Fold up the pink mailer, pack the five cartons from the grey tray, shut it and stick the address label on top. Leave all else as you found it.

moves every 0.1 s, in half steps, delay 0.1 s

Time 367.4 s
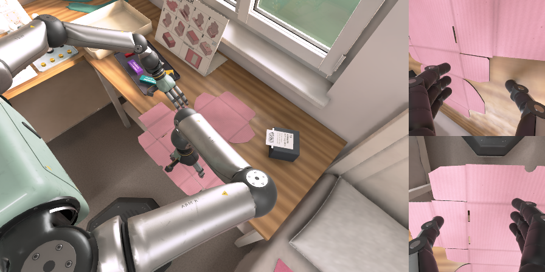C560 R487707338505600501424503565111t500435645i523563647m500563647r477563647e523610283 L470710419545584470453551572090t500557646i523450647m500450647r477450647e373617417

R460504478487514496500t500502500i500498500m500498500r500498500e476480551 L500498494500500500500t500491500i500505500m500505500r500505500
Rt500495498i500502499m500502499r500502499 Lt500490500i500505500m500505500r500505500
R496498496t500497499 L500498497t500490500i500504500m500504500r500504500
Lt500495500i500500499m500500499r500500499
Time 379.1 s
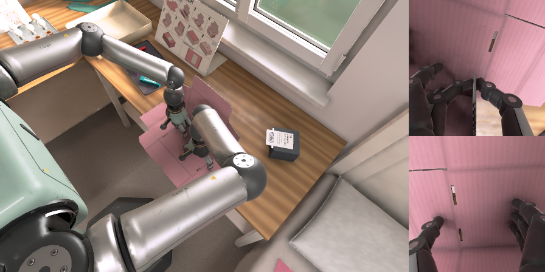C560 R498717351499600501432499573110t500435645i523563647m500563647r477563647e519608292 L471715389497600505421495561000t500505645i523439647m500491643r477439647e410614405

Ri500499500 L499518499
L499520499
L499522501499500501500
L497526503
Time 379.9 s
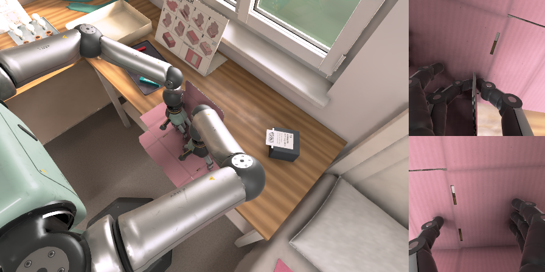C560 R498717351500600501432499573110t500435645i523563647m500563647r477563647e519608292 L471717389499600502421498561000t500505644i523440646m500491643r477439647e409616405

Li500500502r500499500
Ri500499500 Li500500501
Li500499500
R500522494t500508501i500497500m500496500r500495500 L497532500
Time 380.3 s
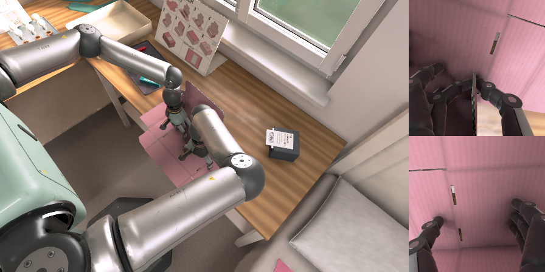C560 R498717351500600501432499573110t500435645i523563647m500563647r477563647e519608292 L471717389499600501421499561000t500505644i523440646m500490643r477439647e409616405

R500502489499504501500t500508500i500494500m500494500r500494500 L499534501i500498500r500501500
R502484480502496504500t500511500i500491500m500491500r500491500 L499536501i500498501
R509474473509470508500t500510500i500489500m500490500r500490500 L497534500i500499502r500502501
R519472466516450510500i500489500m500489500r500489500
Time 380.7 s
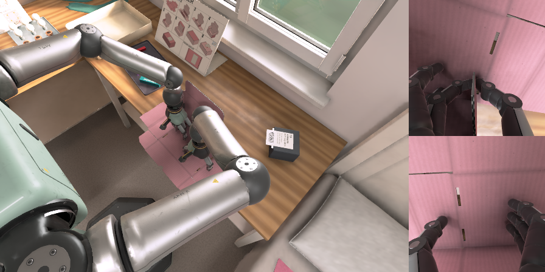C560 R498715349498600502429497570095t500443645i523556647m500556647r477556647e521608290 L471717389499600501421499562000t500505644i523439646m500490642r477438646e409616405

R523476461519442510500t500505500i500489500m500489500r500489500e534468427 L497532500i500500501
R529482461520440508500t500505500i500495500m500495500r500495500
R539486462524442507500t500507500i500496500m500495500r500495500 Lr500503500
R544492459527444507500t500502500m500498500r500498500
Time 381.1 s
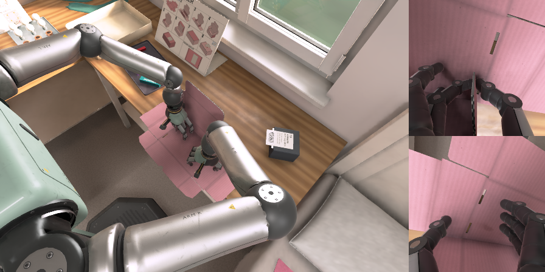C560 R502710342490599512408487537080t500448645i523545647m500546647r477546647e528601273 L471717389499600501421499562000t500505644i523439646m500490642r477439647e408616406

R551494458528442508500t500512500i500490500m500490500r500490500
R549498461530444506500t500499500i500499500m500498500r500499500 Lr500503500
R547500465533444504500t500501499 L497534500
R545502471534444499500t500500499i500503500m500503500e502496446
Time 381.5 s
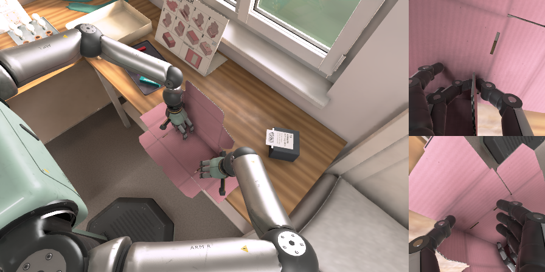C560 R513709332476593527403479487068t500454646i523541647m500540647r477540647e532599253 L471717389499600501421499562000t500505644i523440646m500490642r477440646e408616406

R542506476535446498500
R538506481537448496500e496516458
R534510482537448494500t500501500e497522469
R539510494532456495500e497518492
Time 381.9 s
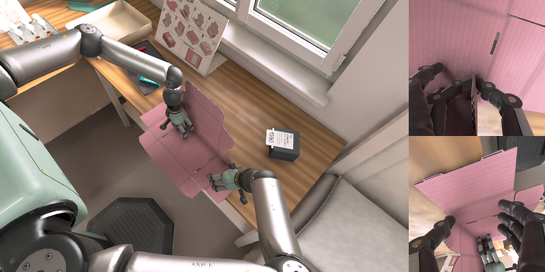C560 R521709328466586538414488451070t500455645i523542647m500543647r477543647e532600242 L471717389499600501421499562000t500505644i523440646m500490642r477440646e408616405

R546508519521476498500
R542508543509494503500
R528506555503500503500
R504504554
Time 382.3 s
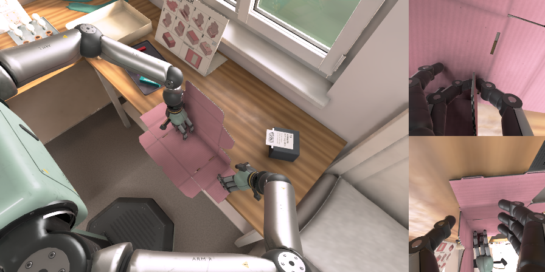C560 R530711332459580544426499433070t500455645i523542647m500543647r477543647e531604245 L471717389499600501421499562000t500505644i523440646m500490642r477441646e408615405

R476502549
R454500536
R445498511496500496500
R442498488490500490500
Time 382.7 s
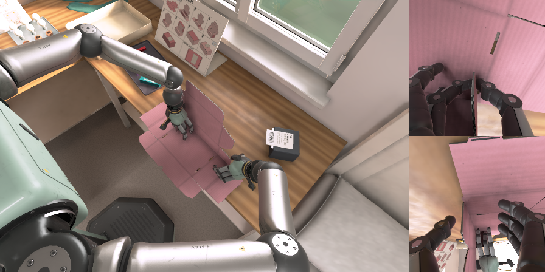C560 R524711341459580544426499433070t500455645i523542647m500543647r477543647e531606252 L471717389499600501421499562000t500505644i523440646m500490642r477441646e408615405

R439496477483500483500
R435494482477500481500e503472517
R432494499473500477500e500468550
R434494514471500475500e495472581
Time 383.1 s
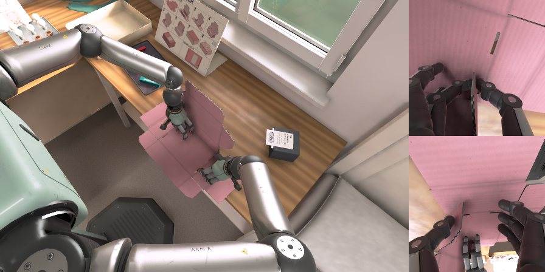C560 R511710337470589533425499433071t500454645i523542647m500543647r477543647e532602252 L471717389499600501421499562000t500505644i523440646m500490642r477441646e408616405

R435494527470498474500
R445496528474498478500t500502500
R471496519487500488500
hold
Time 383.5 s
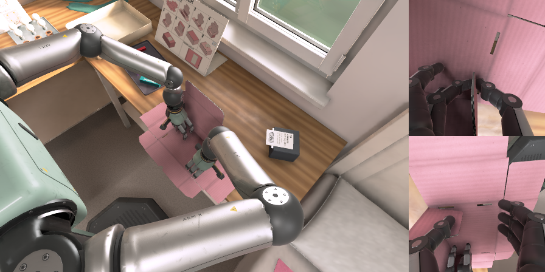C560 R499709341486598515426499433070t500455645i523542647m500543647r477543647e529597271 L471717389499600501421499562000t500505644i523440646m500490642r477441646e409615405

hold
R501502501
hold
Rt500501501
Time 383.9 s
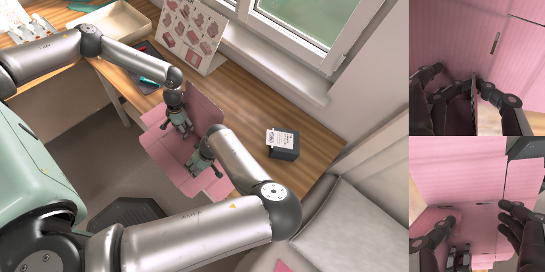C560 R499709341486598515425500434069t500456645i523542647m500543647r477543647e529597273 L471717389499600501421499562000t500505644i523440646m500490642r477441646e408615405

R502502504
R500504506
hold
Rt500499500
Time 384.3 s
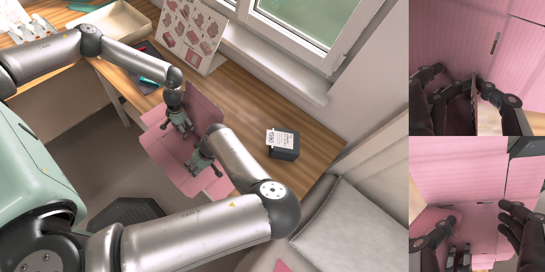C560 R499709342486598515425500433068t500457646i523542647m500543647r477543647e528597273 L471717389499600501421499562000t500505644i523440646m500490642r477441646e409615405

hold
hold
R460496487505500489500t500502499i500497500m500497500r500497500
R417492473515500476500t500506499i500493500m500493500r500493500
R397488468519500471500t500509500i500490500m500490500r500490500e491508524 Lr500498501
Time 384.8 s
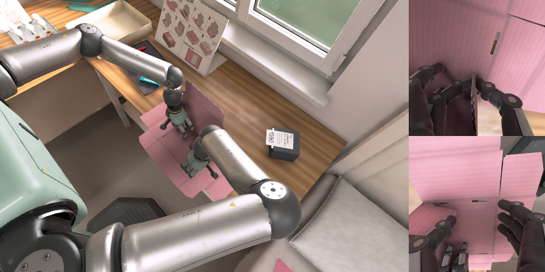C560 R493709340492598518425506434066t500457645i523541647m500542647r477542647e528597273 L471717389499600501421499562000t500505644i523440646m500490642r477441646e408615405

R400490468519500471500t500511500i500489500m500489500r500489500e480510556 Lr500497501
R409498474521502470500t500504500i500498500m500498500r500498500 Li500498501r500496501
R419506480521502470500t500514497i500493499m500493499r500493499 Li500498502
R430514486518502473500t500502500i500498500m500497500r500498500 Li500499502r500494500
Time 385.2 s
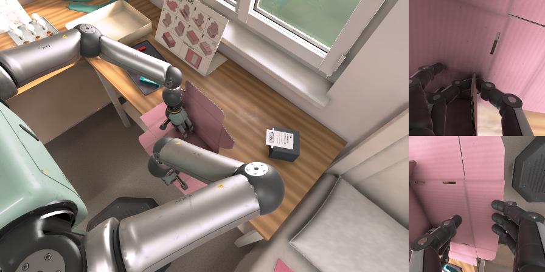C560 R475707334511594531428529437049t500466645i523532647m500532647r477532647e525600284 L471717389500600501421499562000t500505644i523440646m500490642r477441647e408616406

R442518488516502474500t500502500i500499500m500499500r500499500 Li500498502
R455526495516500477500t500511498i500493499m500493499r500493499e381560621
R475542506517500480500t500500501i500499500m500499500r500499500e383548599 Li500499499r500503499
R489554509517502483500t500504500i500498500m500497500r500498500e372530590 L497534500509500508500i500498498
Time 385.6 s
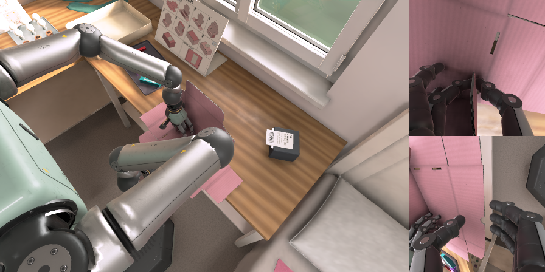C560 R461712332529585544436552443035t500474644i523527646m500527646r477527646e504612310 L471717389500600500421500562000t500504644i523440647m500490642r477435647e408616406

R506550517515502484500t500495501i500501501m500501501r500501501e386510576
R535534539508500489500m500501500e476494516 Li500498499r500502500
R553512551e564478465 Li500498500r500504501
R542478532494502506500e597460448 Li500499502r500506502
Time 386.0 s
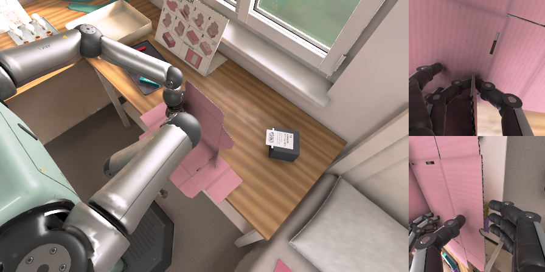C560 R464721338538577551442563448038t500472645i523528647m500527647r477528647e486615323 L471717389499600502421498562000t500504643i523439645m500489642r477437646e409616405

R520452511488500516500e596446437
R513444510481500523500e600440422 Li500500503r500503502
R520448517477500527500r500499499e599442409 Li500501503r500504502
R526456525474498530500e577442416
